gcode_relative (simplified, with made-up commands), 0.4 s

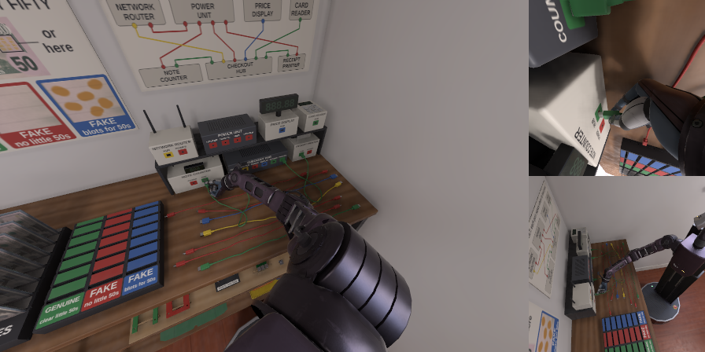R 627 -330 40, 94 34 -2, -4 5 -100, 0, tips 9 32 104, 13 48 106, 6 38 53, -9 36 47, -18 35 43. Base. Head -52 45. Camera 101 -67 622, 43 -56 -71, -79 -61 0

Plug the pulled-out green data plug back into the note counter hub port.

G91 G1 X-12.3 Y6.7 Z-0.4 A-2.4 B-1.8 C0.0 S0.0
M100 (thumb) -1.7 -10.5 6.5
M100 (index) -2.8 10.3 6.9
